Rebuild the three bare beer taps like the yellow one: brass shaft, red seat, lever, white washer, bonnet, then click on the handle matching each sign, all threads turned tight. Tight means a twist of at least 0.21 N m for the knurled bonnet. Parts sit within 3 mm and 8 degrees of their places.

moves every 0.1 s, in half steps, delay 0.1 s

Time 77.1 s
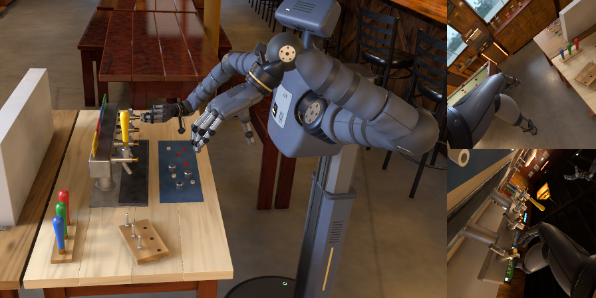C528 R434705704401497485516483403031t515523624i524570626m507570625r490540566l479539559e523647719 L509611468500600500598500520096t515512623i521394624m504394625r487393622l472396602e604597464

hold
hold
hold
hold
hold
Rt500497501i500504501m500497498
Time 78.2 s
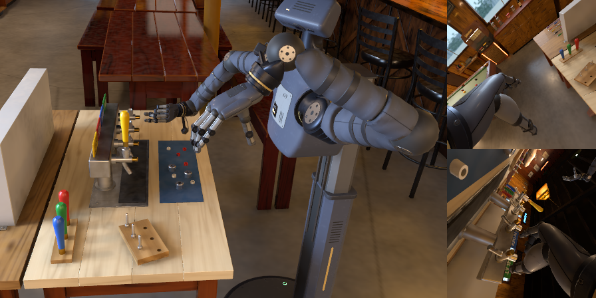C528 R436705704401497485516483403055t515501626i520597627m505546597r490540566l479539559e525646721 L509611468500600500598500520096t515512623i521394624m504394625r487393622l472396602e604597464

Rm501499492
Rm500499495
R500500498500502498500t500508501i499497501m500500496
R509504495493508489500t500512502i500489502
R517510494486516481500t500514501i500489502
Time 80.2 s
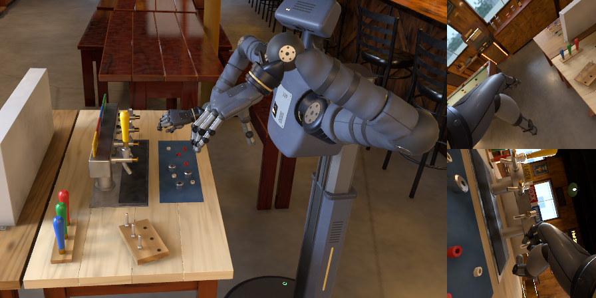C528 R452719698429567522438456435016t516524606i517567607m506544574r490540565l479539559e539631728 L509611468500600500598500520096t515512623i521394624m504394625r487393622l472396602e604597464

R513512493482522472500m500500498r500500498l500500499
R513510495482522472500t501501500i500501500m500500501r500500501l500500501
R513508495482522474500
R513510495480522474500
R515512493480522472500m500500501
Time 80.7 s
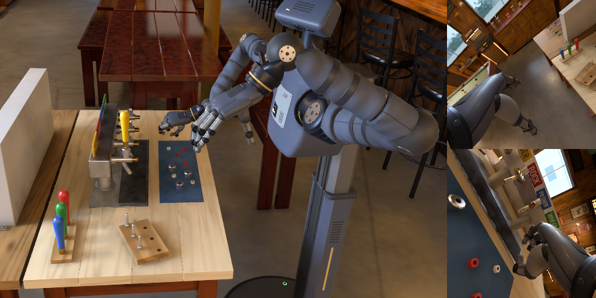C528 R457723697452585522417465456014t517526606i517567607m506543573r490540566l478539559e540628728 L509611468500600500598500520096t515512623i521394624m504394625r487393622l472396602e604597464

R521514490480522472500
R527518486482522472500
R527518486482522474500
R525512486482522474500
R521508490480522472500
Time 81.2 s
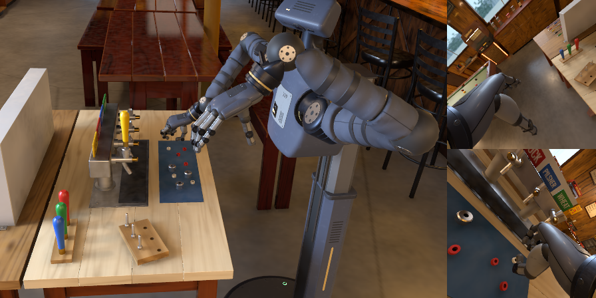C528 R463727694478597513404481479014t517526606i517567607m506543574r490540566l478539560e540628728 L509611468500600500598500520096t515512623i521394624m504394625r487393622l472396602e604597464

R515508491480522472500
R513516491486518479500
R511522491493510487500
R509518495497504494500
hold
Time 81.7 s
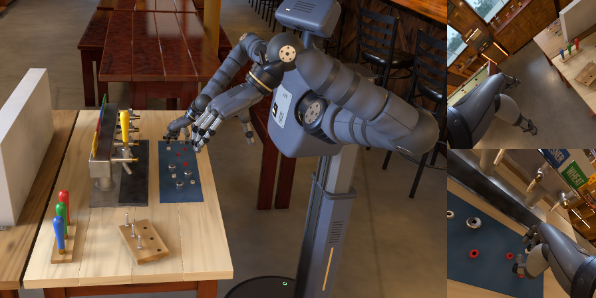C528 R468731690499600501400499496014t517526606i517567607m506543574r490540566l478539560e539629728 L509611468500600500598500520096t515512623i521394624m504394625r487393622l472396602e604597464

hold
hold
hold
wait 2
R504516502
R506534503
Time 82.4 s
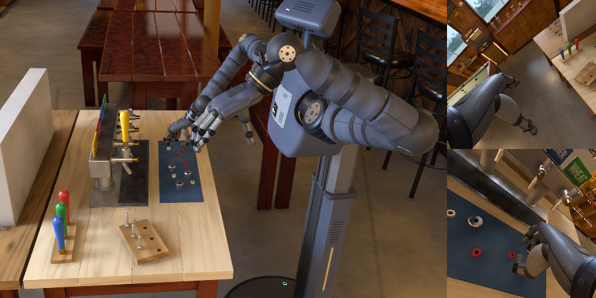C528 R469732690500600500400500497014t517526606i517567607m506543574r490540566l478539560e539629728 L509611468500600500598500520096t515512623i521394624m504394625r487393622l472396602e604597464

R506542501
R502540500
R502538500
R500532500
R500518500
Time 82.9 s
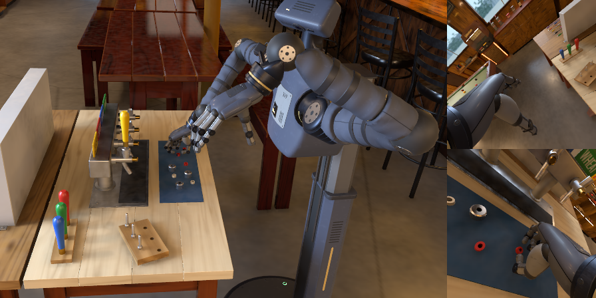C528 R470743691500600500400500497014t517526606i517567607m506543574r490540566l478539560e535634727 L509611468500600500598500520096t515512623i521394624m504394625r487393622l472396602e604597464

R500506500
Rt500500501
Ri500501501
Rt500504500i500497501
Rt500505500i500496501
hold
Ri500496500
